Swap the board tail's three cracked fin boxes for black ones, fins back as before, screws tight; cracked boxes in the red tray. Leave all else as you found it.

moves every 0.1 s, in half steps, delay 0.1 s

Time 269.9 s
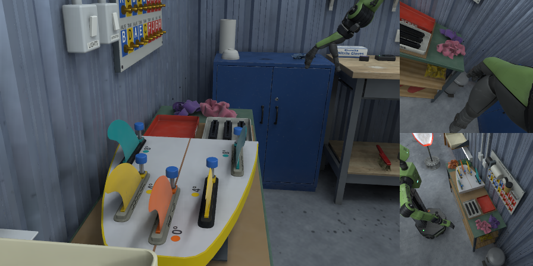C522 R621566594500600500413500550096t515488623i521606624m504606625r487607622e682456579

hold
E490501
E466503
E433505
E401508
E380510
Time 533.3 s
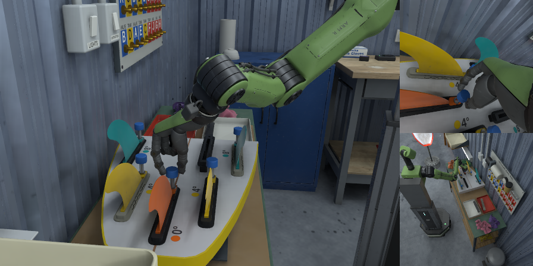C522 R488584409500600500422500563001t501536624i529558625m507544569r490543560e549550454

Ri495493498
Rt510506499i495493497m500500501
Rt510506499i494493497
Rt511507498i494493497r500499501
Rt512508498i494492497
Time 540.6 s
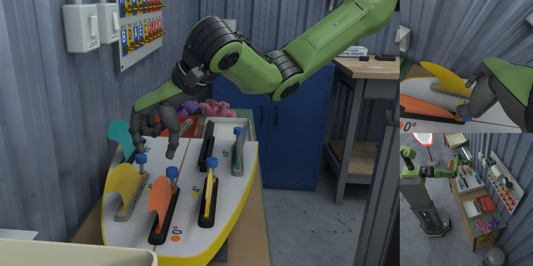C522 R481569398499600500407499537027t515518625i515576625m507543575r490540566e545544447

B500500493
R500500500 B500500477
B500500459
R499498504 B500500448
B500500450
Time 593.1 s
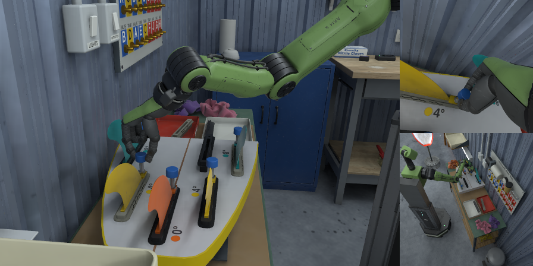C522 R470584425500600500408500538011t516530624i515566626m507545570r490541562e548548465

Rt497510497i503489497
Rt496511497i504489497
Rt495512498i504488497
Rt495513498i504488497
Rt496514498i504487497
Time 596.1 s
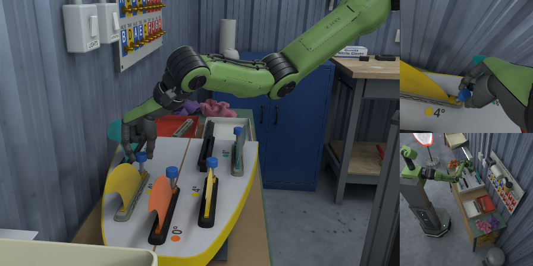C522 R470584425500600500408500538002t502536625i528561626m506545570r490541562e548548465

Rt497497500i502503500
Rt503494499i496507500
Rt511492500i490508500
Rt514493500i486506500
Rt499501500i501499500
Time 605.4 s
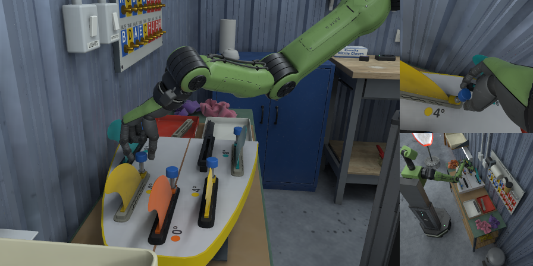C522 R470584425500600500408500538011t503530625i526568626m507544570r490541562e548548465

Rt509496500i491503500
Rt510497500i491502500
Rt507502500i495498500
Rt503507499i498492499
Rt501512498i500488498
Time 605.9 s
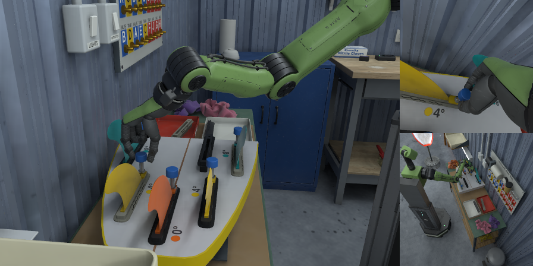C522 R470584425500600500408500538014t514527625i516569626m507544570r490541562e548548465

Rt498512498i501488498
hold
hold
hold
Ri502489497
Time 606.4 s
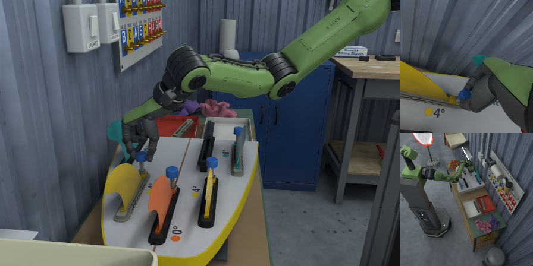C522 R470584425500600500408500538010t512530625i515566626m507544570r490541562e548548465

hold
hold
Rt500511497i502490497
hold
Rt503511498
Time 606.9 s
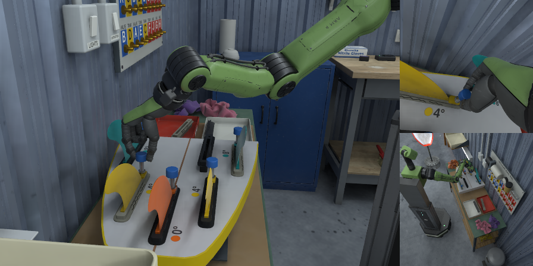C522 R470584425500600500408500538010t510530625i517565626m507544570r490541562e548548465

Rt503506499i501495499
Rt502499500i501502500
Rt500496500i500505500
Rt500496500
Rt501497500i499503500
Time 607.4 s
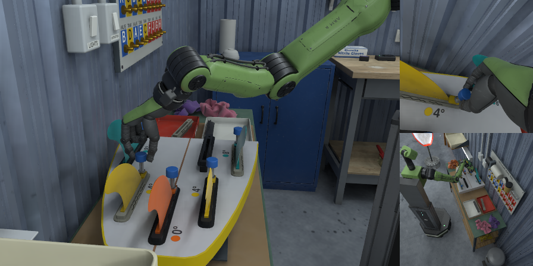C522 R470584425500600500408500538014t512528625i517569626m507544570r490541562e548548465

Rt502498500i498501500
Rt502499500
Rt499500500i501500500
Rt501499500i500499500m500499503r500499502
Rt502499499i499499500m499499505r500499504
hold
Rt501498500i499502501m500500503
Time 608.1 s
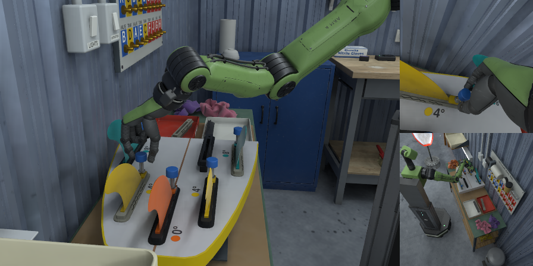C522 R470584425500600500408500538017t514525625i516570626m507543573r490540564e548548465

Rt500490502i500510502m499501512
Rt500480502i504523501m498516536
Rt500471499i505523499m497546546
Rt501477497i505520497m499558534
Rt500485497i505513497m500546515
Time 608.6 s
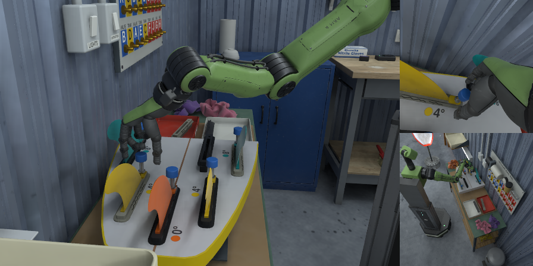C522 R470584425500600500408500538056t515504626i518592627m504558610r490540566e548548465

Rt500492498m503523503
Ri502504499m502508499
Ri501502500
Rm501505499
Rm501505499
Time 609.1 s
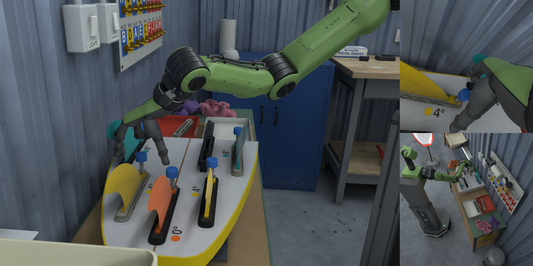C522 R470584425500600500408500538096t515488623i523606624m506604626r490540566e548548465

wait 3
Rm501504499
hold
hold
Rt500502500i500499500m501502499
R503502495503492499500t500514501i500491501m500492500
R509504489505486499500t500517501i500485501m500488500
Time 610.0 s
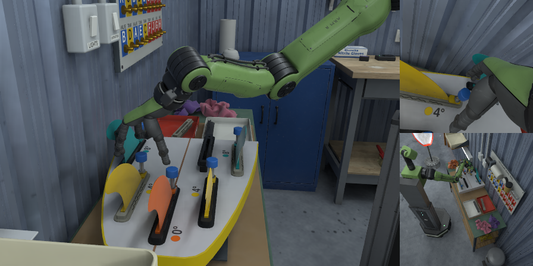C522 R470584425500600500408500538096t515489623i524605624m506606625r490540566e548548465

R512504486506482497500t500515500i500486500m500488500
R512502486508480498500t500513500i500488500m500488500
R510500487507480500500t500514500i500488500m500488500
R505498487507480500500t500513500i500487500m500488500
R501496487506480501500t500509500i500488500m500488500
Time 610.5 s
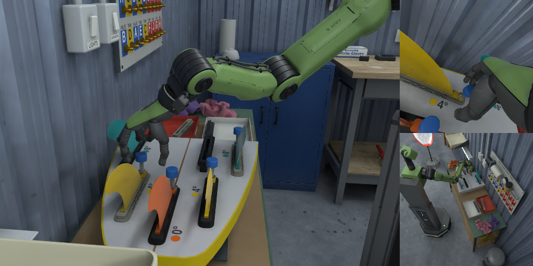C522 R473585422501600507403499523058t515513624i524584625m506587625r490540566e550550465

R496492486506480501500t500502500i500495500m500489500
R492488486505482503500t500501500i500496500m500499500
R486484485504482505500t500498500i500499500m500499499
R474482481501484505500t501511498i500493499m500495498r500500499
R466480476497490505500t502526493i499486497m499486496r500500497
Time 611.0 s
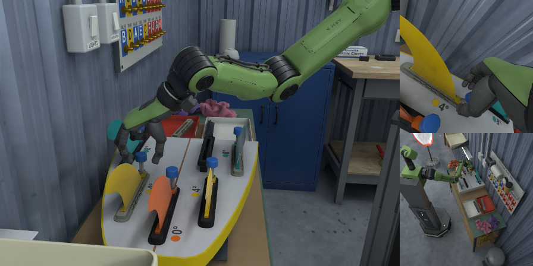C522 R471582419497599512400497505039t515520624i524572625m506577625r490540566e549549464

R469484478491500504500t500501500i500499500m500500501r500500501
R479492484489510499500t499490502i500506501m500502502
R502510485491512492500r500500502
R520528481494510490500
R521544487496506491500
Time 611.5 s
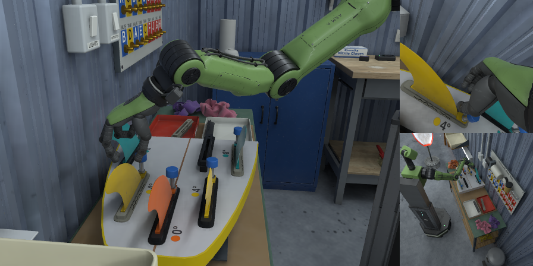C522 R465580413497600506400497507032t515524624i523570625m506572625r490540566e547546457

R513546494497504494500
R505542499
R500534500
R500520500
hold
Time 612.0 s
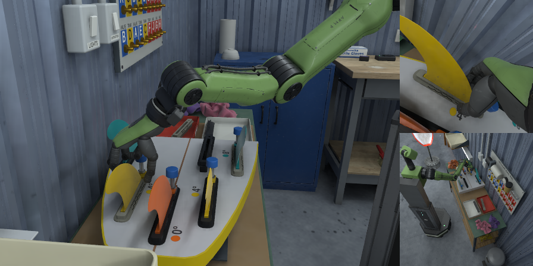C522 R469591411503600503401503510034t515522624i523571625m506571625r490540566e549548455

R501500498500500500500
hold
Rt500503500i500497500m500496500
Rt500504500i500496500m500495500
Ri500496500m500495500
Rt500503500i500496500m500495500
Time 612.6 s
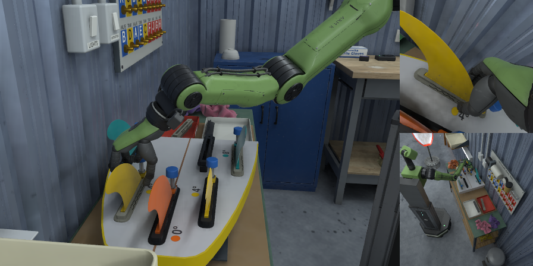C522 R469592411503600503400503510028t515525624i523568625m506567625r490540566e549548455

Rt500503500i500496500m500495500
Ri500496500m500495500
Rt500503500i500496500m500495500
Rt500503500i500496500m500495500
Rt500503500i500496500m500495500
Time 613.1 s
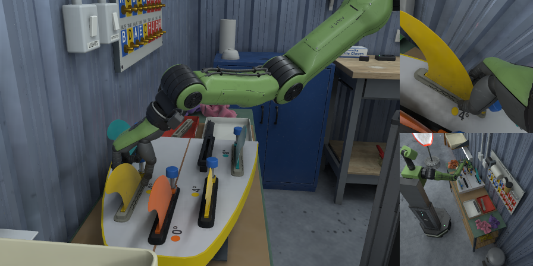C522 R469592411503600503400503509017t515529624i523562625m506560625r490540566e549548455

Rt500503500i500496500m500495500
Rt500504500i500496500m500495500
Ri500495500
Rt500504500i500495500m500500499
R502500501t500504500i501500500m500501499
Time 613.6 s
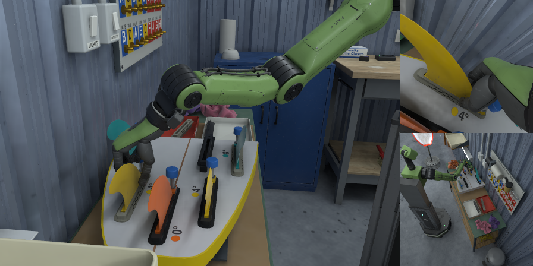C522 R469592411503600503400503509006t515534624i524556626m506554626r490540566e549548455

Ri500501500
Rt500508498i499493498m500495498
Rt503527488i496482493m499485493r500500497
Rt506542473i493473486m498477486
Rt507546467i492472484m497477484r500500497
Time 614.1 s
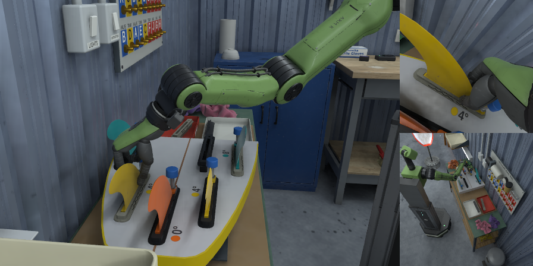C522 R469592411503600503400503510001t516538624i525555626m507553625r490540565e549548455

Rt507546468i492471484m497475484r500500497
Rm497475483r500500497
Ri492470483r500500497
Rr500501497
hold
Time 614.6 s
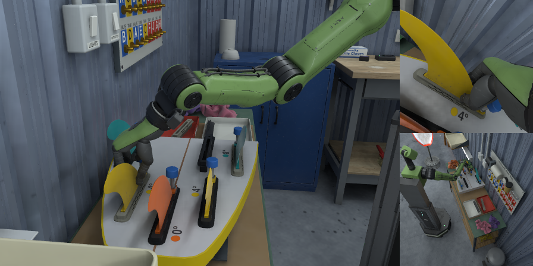C522 R468592411503600503400502510000t516539623i524555626m506553625r490540560e549548455

R503494499500500500500r500501498
R502486501
R500482500r500501498
R501482498500500500500
R501486498
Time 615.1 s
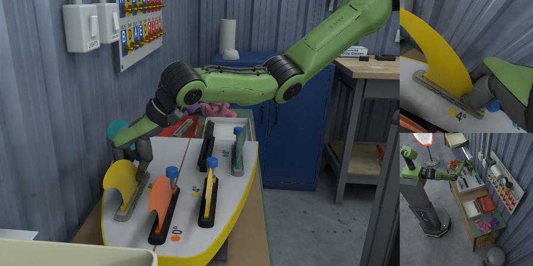C522 R468590412502600503401502510000t516539623i524555626m506553625r490542557e549548456

hold
hold
hold
hold
hold
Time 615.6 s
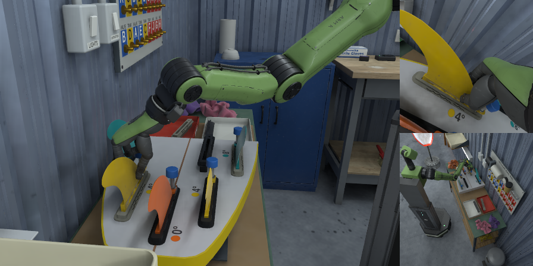C522 R468589412502600503401502510000t515539623i524555626m506553625r490542556e549547456

R503486499500500500500
R503472499502500501500
R500464500
R500462500
R506456497502502501500
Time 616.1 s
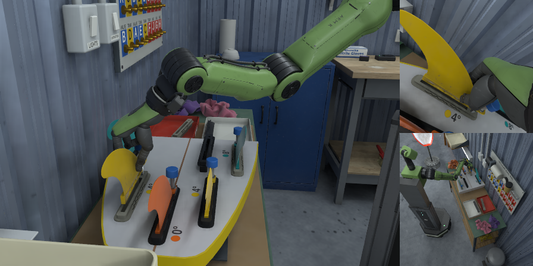C522 R468582412502600504401501510000t515539623i524555626m506552625r490542556e548546456

R516446496
R536438493501500503500
R554434490500500504500
R571438488498496503500
R581448487499494502500
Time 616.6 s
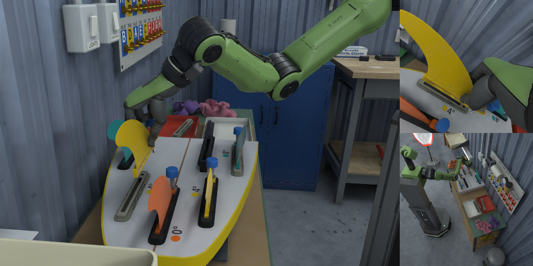C522 R477568410499600504401499510000t515539623i524555626m506552625r490542556e548547457

R582464485500490500500
R577480486501488498500
R563490487501488498500
R547496490501492498500
R527500493499496497500
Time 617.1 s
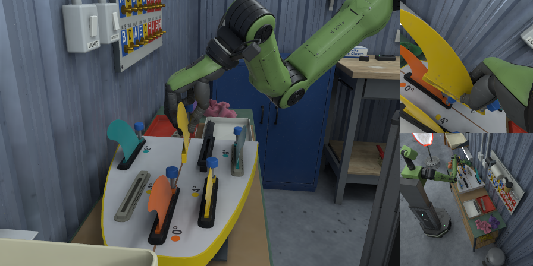C522 R496560407498600504400498501000t515539623i524555626m506552625r490542556e552552460

hold
Rt508545469i492469482r500501500
hold
R500498500
hold
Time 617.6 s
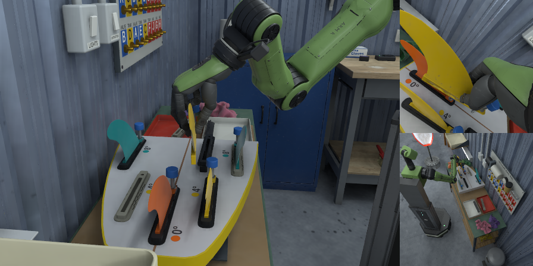C522 R499561406499600504400499500000t516539623i524554626m506552625r490543556e553553459

hold
B500500499
B500500498
B500500497
B500500496
B500500495
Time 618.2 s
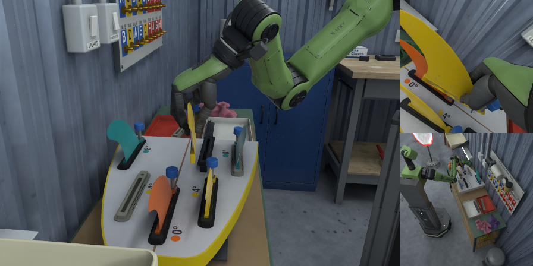C522 R498561407499600504400499501000t516539623i524554626m506552625r490543556e553553460

B500500495
B500500495
B500500494
B500500494
B500500493
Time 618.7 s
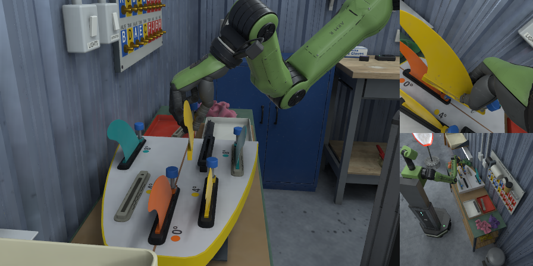C522 R497561411499600504400499503000t516539623i524554626m506552625r490543556e553553462

B500500493
B500500492
B500500492
B500500492
B500500492
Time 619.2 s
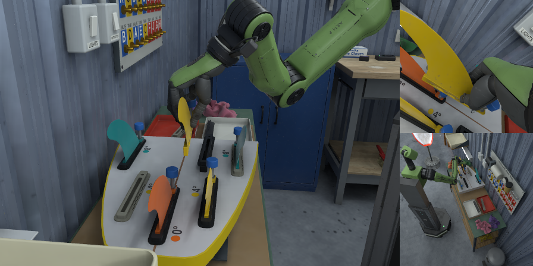C522 R496561416499600504400499506000t516539623i524554626m506552625r490543556e554553465

B500500491
B500500491
B500500491
B500500491
B500500491
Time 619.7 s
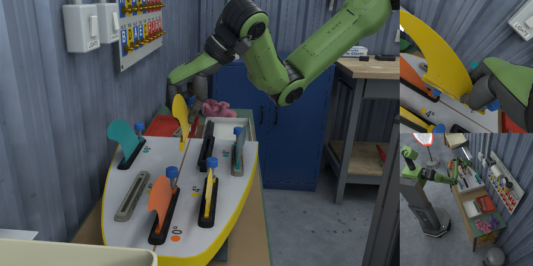C522 R495561421499600504400499509000t516539623i524554626m506552625r490543556e554553468

B500500491
B500500491
B500500492
B500500492
B500500492
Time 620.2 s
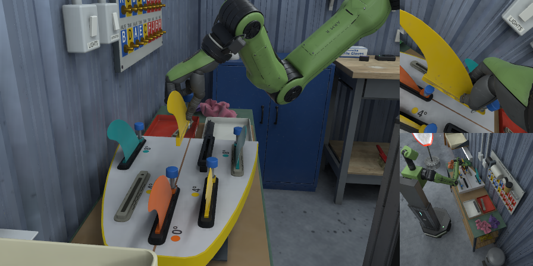C522 R493561426499600504401499512000t516539623i524554626m506552625r490543556e554553472

B500500492
B500500493
B500500494
B500500494
B500500495
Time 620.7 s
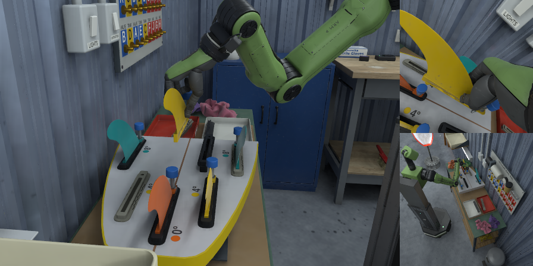C522 R493561430499600504401499515000t516539623i524554626m506552625r490543556e555553474

B500500495
B500500496
B500500496
hold
B500500498
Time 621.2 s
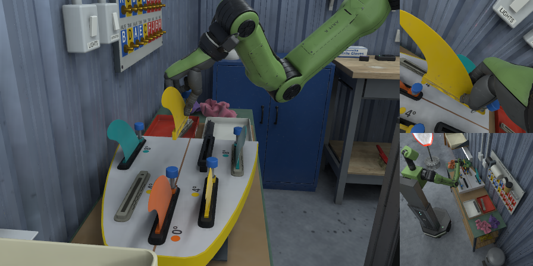C522 R492561433499600504401499516000t516539623i524554626m506552625r490543556e555553476

hold
hold
Rt508544470i492469481
B500500499
hold
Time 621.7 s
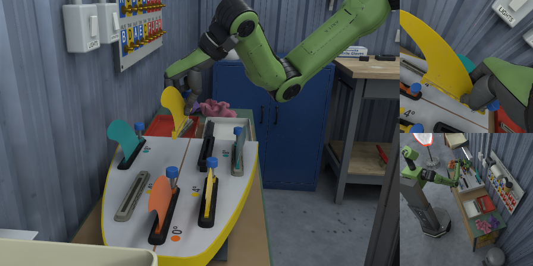C522 R492561433499600504401499516000t516539623i524554626m506552625r490543556e555553477

B500500497
B500500497
B500500496
B500500495
B500500494
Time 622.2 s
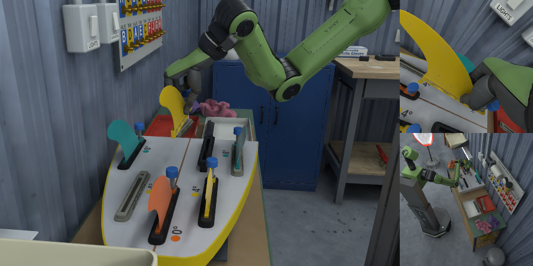C522 R492561435499600504402499518000t516539623i524554626m506552625r490543556e555553477

B500500494
B500500494
B500500493
B500500493
B500500492
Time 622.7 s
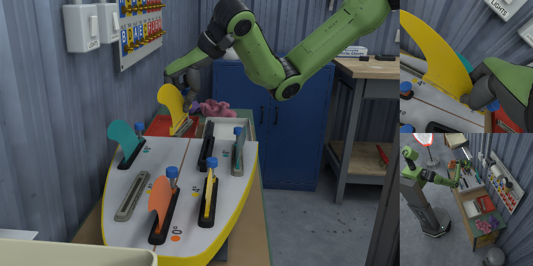C522 R491561439499600504402499520000t516539623i524554626m506552625r490543556e556553480

B500500492
B500500491
B500500491
B500500491
B500500492
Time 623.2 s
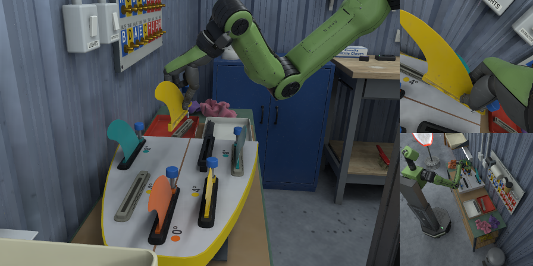C522 R491561445500600504403499523000t516539623i524554626m506552625r490543556e556553483

B500500492
B500500491
B500500491
B500500491
B500500491
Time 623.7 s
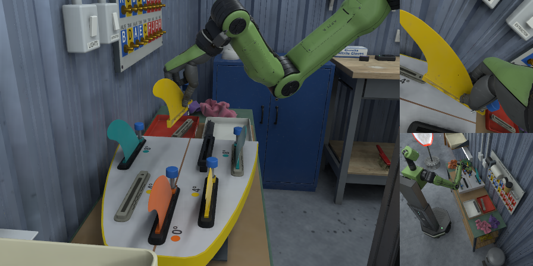C522 R490561450500600504403499526000t516539623i524554626m506552625r490543556e557553486

B500500491
B500500492
B500500493
B500500493
B500500493
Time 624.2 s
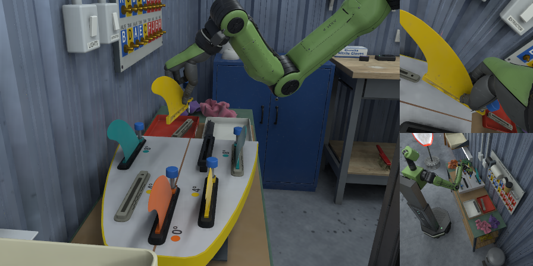C522 R490561456500600504404499529000t516539623i524554626m506552625r490543556e558553490

B500500494
B500500494
B500500495
B500500495
B500500496
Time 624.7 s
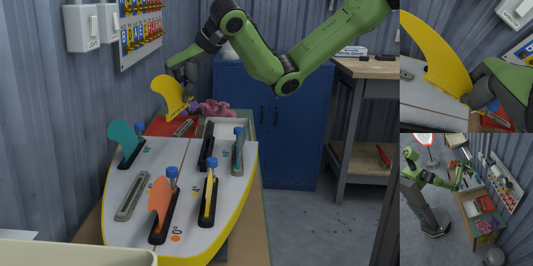C522 R490561459500600504405499531000t516539623i524554626m506552625r490543556e559553492

B500500497
B500500498
Rt508544471i492468480
hold
B500500499
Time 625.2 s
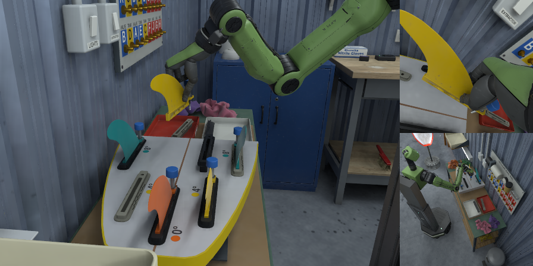C522 R490561460500600504405499532000t516539623i524554626m506552625r490543556e559553493

B500500497
B500500495
B500500494
B500500494
B500500495
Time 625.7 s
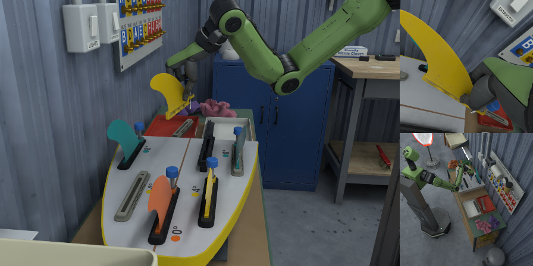C522 R490561463500600504406499534000t516539623i524554626m506552625r490543556e560553495

hold
hold
hold
R518502491499494504500
R536508480499488506500
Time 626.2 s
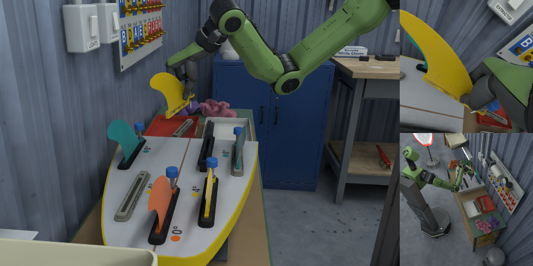C522 R491561464500600504406498534000t516539623i524554626m506552625r490543556e560553495

R557518473499482504500
R570526472502478500500
R562540482506476499500
R543548495508476499500
R522550502504484499500
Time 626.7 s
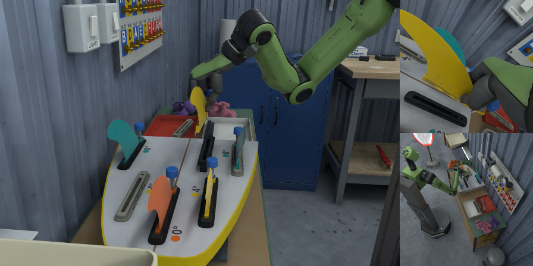C522 R506569459496600507401495513000t516539623i524554626m506552625r490543556e573562500

R508546501
R500540500498498500500
R500530498498500500500
R500516498498500500500
hold
